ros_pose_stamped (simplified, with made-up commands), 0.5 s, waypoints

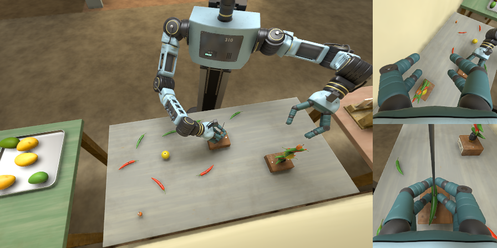R 456 86 949, -30 77 -57, 93 37 0, 0, tips 19 -6 131, 19 7 131, -19 12 131, -19 -13 131. L 527 312 1214, 63 -44 -64, -57 -82 0, 55, tips 19 35 131, 19 -36 131, -19 -35 131, -19 35 131. Base. Camera 889 -2 1719, -51 -11 -86, -21 98 0
right_pose: {position: {x: 0.4558, y: 0.0859, z: 0.9485}, orientation: {x: -0.499, y: -0.731, z: -0.261, w: 0.385}}
right_gripper: {position: 0.0000}
right_thumb: {thumb_x: 0.0186, thumb_y: -0.0060, thumb_z: 0.1305}
right_index: {index_x: 0.0186, index_y: 0.0071, index_z: 0.1305}
right_middle: {middle_x: -0.0186, middle_y: 0.0117, middle_z: 0.1306}
right_ring: {ring_x: -0.0186, ring_y: -0.0133, ring_z: 0.1307}
left_pose: {position: {x: 0.5269, y: 0.3119, z: 1.2143}, orientation: {x: 0.864, y: -0.273, z: 0.402, w: 0.128}}
left_gripper: {position: 0.0553}
left_thumb: {thumb_x: 0.0186, thumb_y: 0.0355, thumb_z: 0.1313}
left_index: {index_x: 0.0186, index_y: -0.0360, index_z: 0.1306}
left_middle: {middle_x: -0.0186, middle_y: -0.0349, middle_z: 0.1311}
left_ring: {ring_x: -0.0186, ring_y: 0.0353, ring_z: 0.1311}
base: {forward: 0.0000, left: 0.0000, turn_left: 0.000}

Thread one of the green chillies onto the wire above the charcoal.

right_pose: {position: {x: 0.4576, y: 0.0817, z: 0.9535}, orientation: {x: -0.500, y: -0.731, z: -0.262, w: 0.382}}
right_gripper: {position: 0.0374}
right_thumb: {thumb_x: 0.0186, thumb_y: -0.0274, thumb_z: 0.1308}
right_index: {index_x: 0.0186, index_y: 0.0268, index_z: 0.1305}
right_middle: {middle_x: -0.0186, middle_y: 0.0276, middle_z: 0.1307}
right_ring: {ring_x: -0.0186, ring_y: -0.0271, ring_z: 0.1309}
left_pose: {position: {x: 0.5459, y: 0.2654, z: 1.1621}, orientation: {x: 0.853, y: -0.293, z: 0.408, w: 0.141}}
left_gripper: {position: 0.0399}
left_thumb: {thumb_x: 0.0186, thumb_y: 0.0283, thumb_z: 0.1314}
left_index: {index_x: 0.0186, index_y: -0.0291, index_z: 0.1310}
left_middle: {middle_x: -0.0186, middle_y: -0.0282, middle_z: 0.1312}
left_ring: {ring_x: -0.0186, ring_y: 0.0287, ring_z: 0.1311}
